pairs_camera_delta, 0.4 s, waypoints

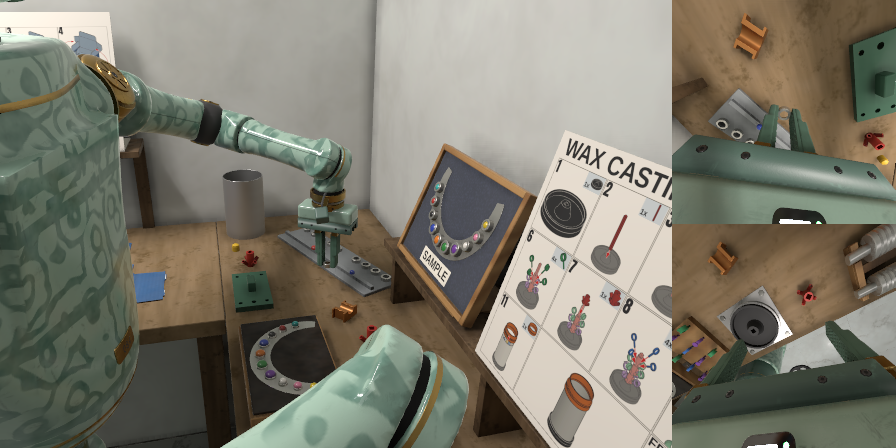R 32 299 402, -1 92 39, -6 39 -92, 110. L -17 74 1104, -1 92 39, -94 -14 31, 17. Base. Camera 1394, 1 -92 -39

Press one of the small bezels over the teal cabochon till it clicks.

R: position x=+0 y=+0 z=+0 | L: position x=-42 y=+55 z=-128 rotation rx=-0.3 ry=+7.5 rz=+3.5 grip=-17 | base forward=+0 left=+0 turn_left=+0.0
